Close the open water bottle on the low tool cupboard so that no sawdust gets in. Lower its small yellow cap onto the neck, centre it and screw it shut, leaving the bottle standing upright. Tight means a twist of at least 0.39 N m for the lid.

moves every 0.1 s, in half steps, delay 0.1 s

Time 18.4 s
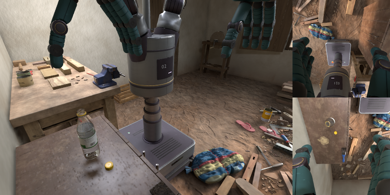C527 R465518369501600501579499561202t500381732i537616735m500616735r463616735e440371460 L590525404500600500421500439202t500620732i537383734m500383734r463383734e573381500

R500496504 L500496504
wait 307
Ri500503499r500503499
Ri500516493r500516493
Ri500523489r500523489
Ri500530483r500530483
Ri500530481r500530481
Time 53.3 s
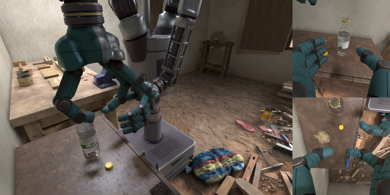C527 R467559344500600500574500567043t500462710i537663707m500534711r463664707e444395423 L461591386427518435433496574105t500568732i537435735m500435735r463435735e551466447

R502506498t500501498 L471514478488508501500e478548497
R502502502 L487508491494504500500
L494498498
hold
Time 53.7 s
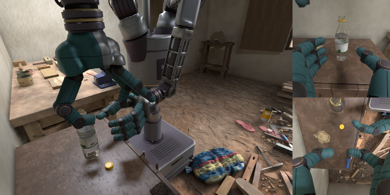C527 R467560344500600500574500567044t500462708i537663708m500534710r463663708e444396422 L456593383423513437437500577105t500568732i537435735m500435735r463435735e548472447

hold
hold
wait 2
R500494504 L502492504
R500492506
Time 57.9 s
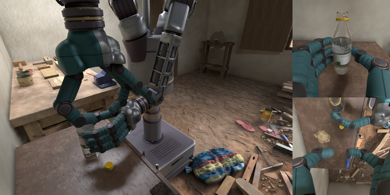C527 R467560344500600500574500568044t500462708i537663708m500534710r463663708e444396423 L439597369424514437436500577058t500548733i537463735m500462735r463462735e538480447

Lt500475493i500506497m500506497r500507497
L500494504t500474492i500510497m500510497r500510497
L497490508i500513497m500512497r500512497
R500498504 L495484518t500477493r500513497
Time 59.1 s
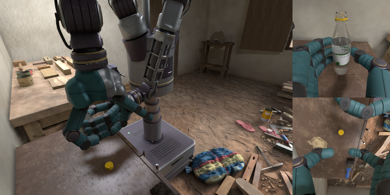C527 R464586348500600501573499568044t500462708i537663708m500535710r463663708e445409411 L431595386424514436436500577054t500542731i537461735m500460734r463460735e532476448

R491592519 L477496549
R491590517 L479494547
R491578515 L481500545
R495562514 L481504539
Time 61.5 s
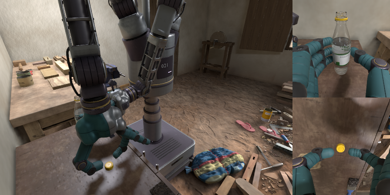C527 R461615351500600500573500568044t500462708i537663708m500535710r463663708e447428399 L424597398424514437436500577054t500542731i537461735m500460734r463460735e528479449

R498508502
R500506502
R500506502
R500508502
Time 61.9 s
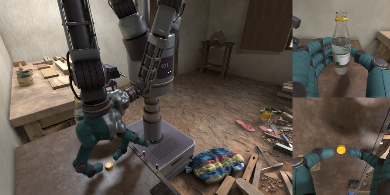C527 R460618351500600500573500568044t500462708i537663708m500535710r463663708e447430398 L424597399424514437436500577054t500542731i537461735m500460734r463460735e528479449

R500508502
R502508502
R502506502
R502508502
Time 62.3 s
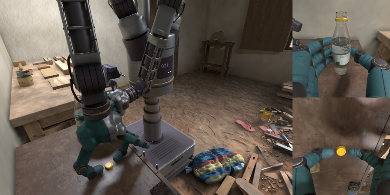C527 R461620351500600500573500568044t500462708i537663708m500535710r463663708e447432397 L424597399424514437436500577054t500542731i537461735m500460734r463460735e528479449

R500508502
R500494504
R500494504
hold
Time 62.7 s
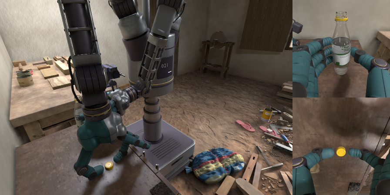C527 R461620351500600500573500568044t500463708i537663708m500535710r463663708e447432397 L424597399424514437436500577054t500542731i537461735m500460734r463460735e528479449

hold
hold
hold
Rm500500501
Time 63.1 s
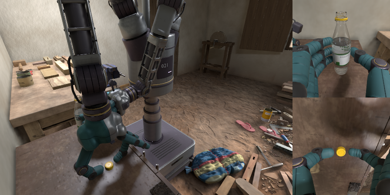C527 R461621351500600500573500568044t500463708i537663708m500535710r463663708e447432397 L424597399424514437436500577054t500542731i537461735m500460734r463460735e528479449

hold
hold
hold
hold
hold
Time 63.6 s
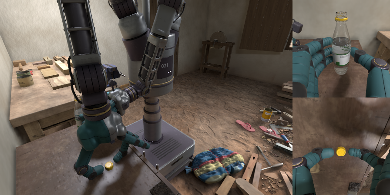C527 R461620351500600500573500568043t500463708i537663708m500535711r463663708e447432397 L424597399424514437436500577054t500542731i537461735m500460734r463460735e528479449

hold
R502498500t500504500m500496500
R504498498t500510500m500490500
Rt500501500i500500499m500498500
Rt500502499i500497503m500497498r500497503
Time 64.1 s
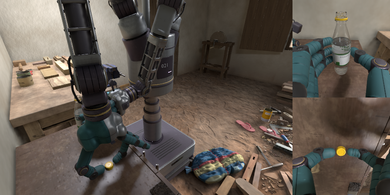C527 R461621351500600500573500568031t500468708i537662709m500528710r463663708e447432397 L424597399424514437436500577054t500542731i537461735m500460734r463460735e528479449

Rt500502499i500491507m500496498r500490508 Lt500478494i500513496m500512497r500513496
Ri500489508r500487510
Ri500490508r500490508
Rt500503499i500489507r500490507
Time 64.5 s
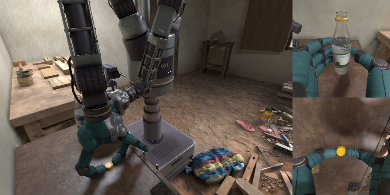C527 R461621351500600500573500568028t500469707i537650718m500526709r463651717e448432397 L424597398424514437436500577054t500543731i537462734m500461734r463461734e528479449

Ri500489507m500497499r500489507
Ri500491506r500489507
Rt500503499i500489507r500489506
Rr500489506
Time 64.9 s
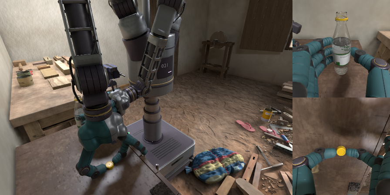C527 R461621351500600501573499568027t500470707i537645722m500526709r463640725e447432397 L424597399424514437436500577054t500543731i537462734m500461734r463461734e528479449

Rr500490505
Ri500491506m500496499r500490505
Ri500491505r500490505
R494494498i500492505r500490505
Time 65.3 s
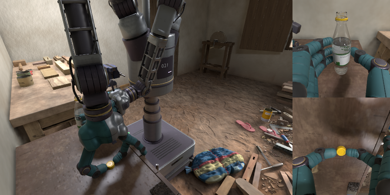C527 R462621352501600501573499568027t500470707i537642724m500526709r463636726e447433397 L424597399424514437436500577054t500543731i537462734m500461734r463461734e528479449

R494482498498506502500
R492464497498512502500i500492505r500490505
R488440501498520502500
R483422513500528502500i500496502r500490505
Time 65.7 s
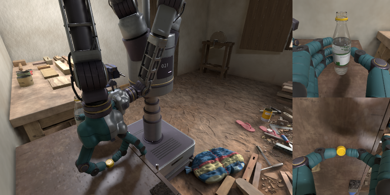C527 R461615351500600500578500562027t500470707i537636728m500526709r463629730e447427399 L424597398424514437436500577054t500543731i537462734m500461734r463461734e527479449

R478412533500536500500
R467406544500540500500i500498501
R458408553502540500500i500497501 L500494504
R456410557504540500500
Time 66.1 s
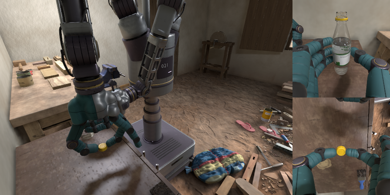C527 R454597358500600499592500540027t500470707i537633729m500526709r463625732e445410409 L424597399424514437436500577054t500543731i537462734m500461734r463461734e528479449

R456412559504540500500i500497501
R454412559504542500500i500496502
R454412559504542500500i500495502
R452414559504540500500
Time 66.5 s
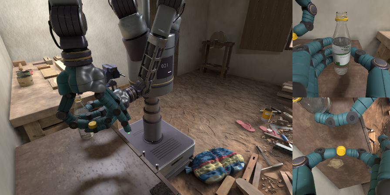C527 R445580369500600499599500511027t500470707i537628731m500526709r463625732e441395424 L424597399424514437436500577054t500543731i537462734m500461734r463461734e528479449

R452416561504540500500i500497501
R450420563504540500500
R445430569504540500500
R441446574504540500500
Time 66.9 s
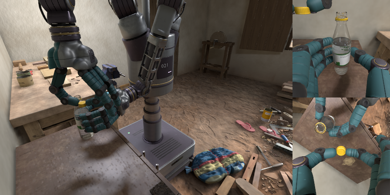C527 R435565381500600499599499483027t500470707i537625732m500526709r463625732e437382440 L424597399424514437436500577054t500543731i537462734m500461734r463461734e528479449

R441472576504538500500
R445494571504534500500
R458506553504524500500
R472506536504516500500
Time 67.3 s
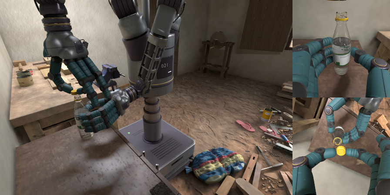C527 R424563394501600499592499460027t500470707i537625732m500526709r463625732e434378448 L424597399424514437436500577054t500543731i537462734m500461734r463461734e528479449

R487500521 L502496502
R495498510502502502500
hold
R502496502
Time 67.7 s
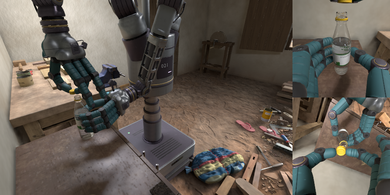C527 R422564396500600500590500457027t500470707i537625732m500526709r463625732e433378448 L424597399424514437436500577054t500543731i537462734m500461734r463461734e528479449

hold
hold
hold
hold
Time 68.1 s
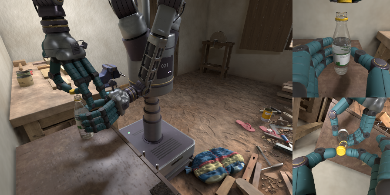C527 R422563396500600500591500458027t500470707i537625732m500526709r463625732e434378448 L424597399424514437436500577054t500543732i537462734m500461734r463461734e528479449

hold
R504498504
R506502504
R510504503
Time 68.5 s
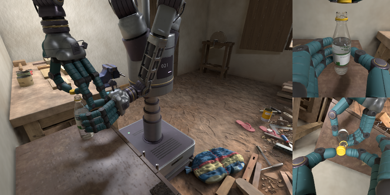C527 R422564396500600500591500458027t500470707i537625732m500526709r463625732e434378448 L424597399424514437436500577054t500543732i537462734m500461734r463461734e528479449

R510504503
R510504503
R508504505
R506506504
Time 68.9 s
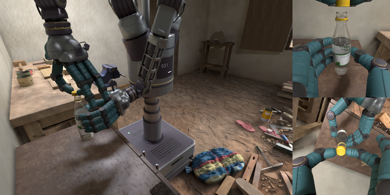C527 R424566396500600500591500458027t500470707i537625732m500526709r463625732e434379446 L424597399424514437436500577054t500543732i537462734m500461734r463461734e528479449

R504508504
R504508504
R502508502
R502506502
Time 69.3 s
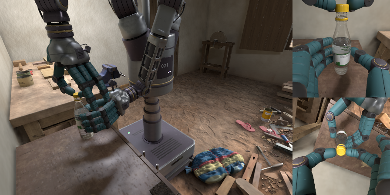C527 R425568396500600501591500458027t500470707i537625732m500526709r463625732e434380444 L424597399424514437436500577054t500543732i537462734m500461734r463461734e528479449

R500508502
R502508504
R502508504
R502494504
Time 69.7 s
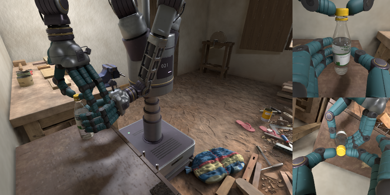C527 R425570396500600500591500458026t500471707i537625732m500525709r463625732e434381443 L424597399424514437436500577054t500543732i537462734m500461734r463461734e528479449

hold
hold
hold
hold
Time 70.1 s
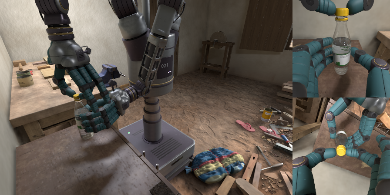C527 R425569396500600500591500458027t500470707i537625732m500526709r463625732e434381443 L424597399424514437436500577054t500543732i537462734m500461734r463461734e528479449

hold
hold
hold
hold
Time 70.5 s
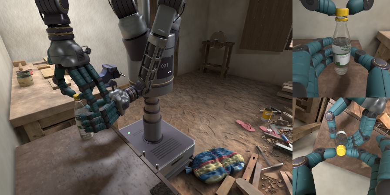C527 R425569397500600500591500458027t500470708i537624732m500526709r463625732e434381443 L424597399424514437436500577054t500543732i537462734m500461734r463461734e528479449

hold
hold
hold
hold
hold
hold
hold
hold
Rt500503500i500499500m500495498
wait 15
R502498502500512500500
R502498502500538500500
R502498502500560500500
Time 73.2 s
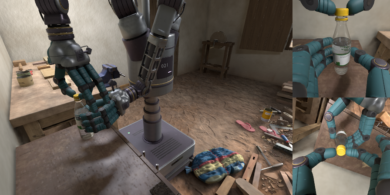C527 R425569396500600501585500448027t500470708i537624732m500526709r463625732e435381443 L424597399424514437436500577054t500543732i537462734m500461734r463461734e528479449

R500496502500568500500
R500496504500570500500
R500498502498570500500
R500498502498568500500
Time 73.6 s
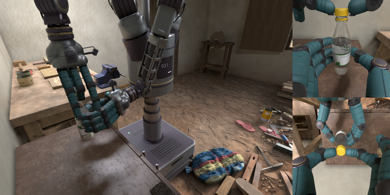C527 R425569396500600500550500413027t500470708i537624732m500526709r463625732e438381441 L424597399424514437436500577054t500543732i537462734m500461734r463461734e528479449

R500496502500568500500
R500496504500568500500
R502498502500568500500
R502498502500568500500
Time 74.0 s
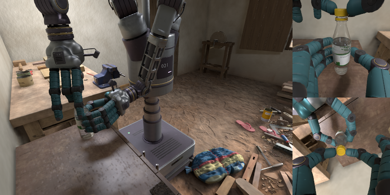C527 R425569396500600500503500400027t500470708i537624732m500526709r463625732e442381440 L424597399424514437436500577054t500543732i537462734m500461734r463461734e528479449

R502498502500568500500
R500496502500568500500
R500496504498568500500
R500498504498568500500
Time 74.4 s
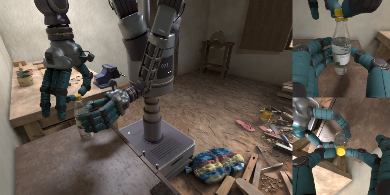C527 R424569396501600500454500411027t500470708i537624732m500526709r463625732e446381438 L424597399424514437436500577054t500543732i537462734m500461734r463461734e528479449

R502498504500566500500
R502498502500566500500
R502496502500568500500
R500496504498568500500
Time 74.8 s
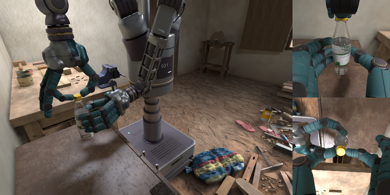C527 R425570396501600500418500443027t500471708i537624732m500526709r463625732e451381436 L424597399424514437436500577054t500543732i537462734m500461734r463461734e528479449

R500498504498568500500
R500498504500568502500
R502496502500568502500
R502496502500566500500
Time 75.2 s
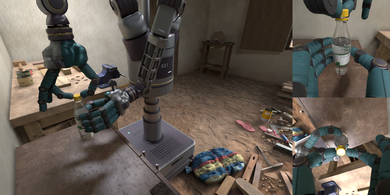C527 R424570396500600500401500490027t500471708i537624732m500526709r463625732e457382434 L424597399424514437436500577054t500543732i537462734m500461734r463461734e528479449

R500498504498568500500
R500498504498568500500
R502498504500568502500
R502498502500566502500
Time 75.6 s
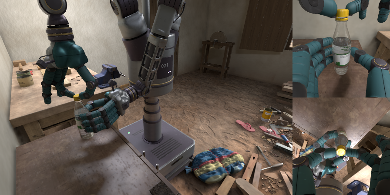C527 R424570396501600500408501539027t500470708i537624732m500526709r463625732e463383431 L424597399424514437436500577054t500543732i537462734m500461734r463461734e528479449

R502498502500566502500
R500496504498568500500
R500498504500568500500
R500498504500568502500
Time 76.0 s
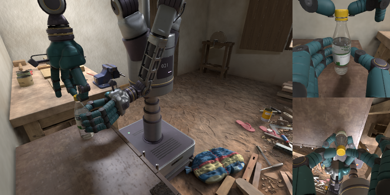C527 R424570396501600500437501578027t500470708i537624732m500526709r463625732e470386428 L424597399424514437436500577054t500543732i537462734m500461734r463461734e528479449

R502498504500566502500
R502498504500566502500
R500498504500564502500
R500498504500542502500
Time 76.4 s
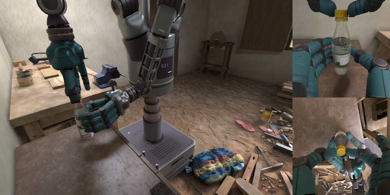C527 R424570396500600500481500598027t500470708i537624732m500526709r463625732e480390424 L424597399424514437436500577054t500543732i537462734m500461734r463461734e528479449

hold
R500496504500500500500
hold
hold
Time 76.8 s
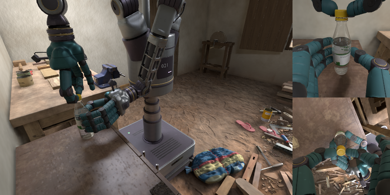C527 R424570396500600500488500599027t500470708i537624732m500526709r463625732e481390424 L424597399424514437436500577054t500543732i537462734m500461734r463461734e528479449

hold
Rt500495507i500499501m500501503r500498501
Rt500470522i500497501m500531523r500496501
R502498504t500433527i500495502m500564529r500494502
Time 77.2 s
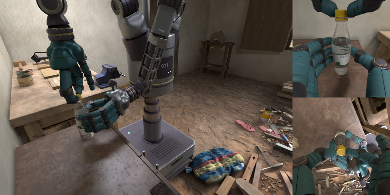C527 R424570396500600500488500599043t500462718i537623733m500534719r463623733e481390424 L424597399424514437436500577054t500543732i537462734m500461734r463461734e528479449

Rt500423516i500494502m500581517r500494502
Rt500447503
Rt500470496m500526496
Rt500487496m500509497r500499500
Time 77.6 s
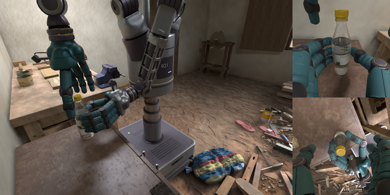C527 R424570397500600500488500599196t500388734i537617735m500613736r463617735e481390424 L424597399424514437436500577054t500543732i537462734m500461734r463461734e528479449

Rt500494498
Rt500496498
Rm500501500
hold
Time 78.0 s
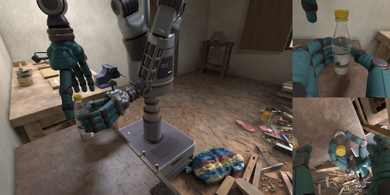C527 R424570397500600500488500599202t500381732i537617735m500617734r463617735e481390424 L424597399424514437436500577054t500543732i537462734m500461734r463461734e528479449

R502494502t500506500i500494500m500494500r500495500
R504490502t500512500i500488500m500488500r500489500
R508486505t500512500i500489500m500489500r500489500
R512482505t500509500i500489500m500489500r500489500
R512482505t500507500i500489500m500489500r500489500
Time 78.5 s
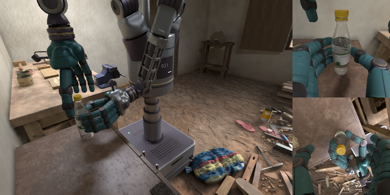C527 R425569397500600500488500599183t500393732i537605735m500604735r463604735e482389425 L424597399424514437436500577054t500543732i537462734m500461734r463461734e528479449

R512482505t500506500i500489500m500489500r500489500
R510484505t500506500i500489500m500489500r500489500
R508484503t500507500i500489500m500489500r500489500
R506488502t500508500i500489500m500489500r500489500
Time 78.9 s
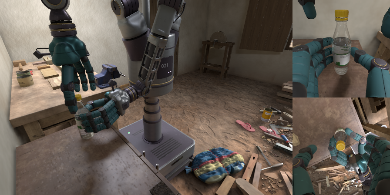C527 R427566397500600500488500599161t500401732i537590735m500590735r463590735e485387428 L424597399424514437436500577054t500543732i537462734m500461734r463461734e528479449

Rt500509500i500489500m500489500r500489500
Rt500509500i500489500m500489500r500489500
Rt500509500i500489500m500489500r500489500
Rt500510500i500489500m500488500r500489500
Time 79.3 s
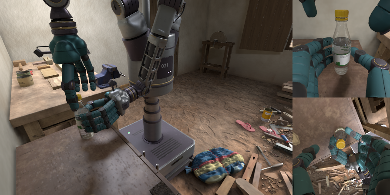C527 R428565397500600500488500599137t500411732i537576735m500576735r463576735e485387428 L424597399424514437436500577054t500543732i537462734m500461734r463461734e528479449

Rt500511500i500489500m500488500r500489500
Rt500511500i500488500m500488500r500488500
Rt500511500i500488500m500488500r500488500
Rt500511500i500488500m500488500r500488500
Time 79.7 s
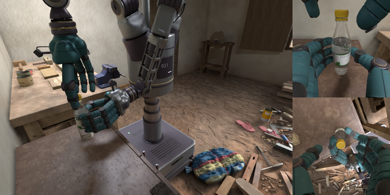C527 R428565397500600500488500599110t500423732i537562735m500561735r463562735e485387428 L424597399424514437436500577054t500543732i537462734m500461734r463461734e528479449

Rt500510500i500488500m500488500r500488500
Rt500511500i500488500m500488500r500488500
Rt500511500i500487500m500488500r500487500
Rt500512500i500487500m500487500r500487500
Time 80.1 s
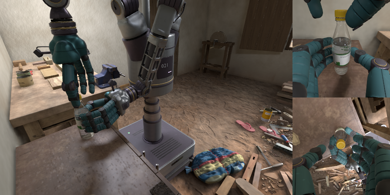C527 R428565397500600500488500599083t500435733i537547735m500546735r463547735e485387428 L424597399424514437436500577054t500543732i537462734m500461734r463461734e528479449

Rt500512500i500489500m500494500r500489500
Rt500513500i500494500m500494500r500494500
Rt500513500i500497500r500497500
Rt500513500
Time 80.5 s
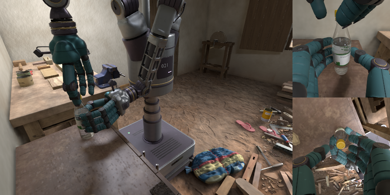C527 R428565397500600500488500599058t500449733i537535735m500536735r463535735e485387428 L424597399424514437436500577054t500543732i537462734m500461734r463461734e528479449

Rt500502499i500499500r500499500
Rt500505498i500496499m500496499r500496499
Rt500505500i500499500m500499500r500499500
Rt500505500
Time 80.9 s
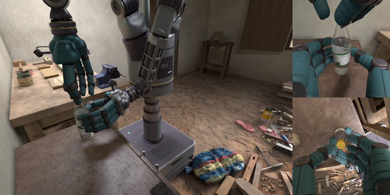C527 R428565397500600500488500599045t500459732i537532734m500533734r463532734e485387428 L424597399424514437436500577054t500543732i537462734m500461734r463461734e528479449

Rt500504500i500501500r500501500
R502498504t500505500i500495500m500495500r500495500
R504500504t500505500
R502500504t500505500i500495500m500495500r500495500
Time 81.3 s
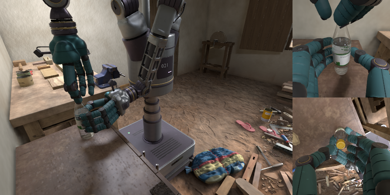C527 R428566397500600500488500599037t500464732i537529735m500530735r463529735e485387428 L424597399424514437436500577054t500543732i537462734m500461734r463461734e528479449

R502498504t500505500i500495500m500495500r500495500
Rt500505500i500495500m500495500r500495500
Rt500505500i500495500m500495500r500495500
Rt500505500i500495500m500495500r500495500
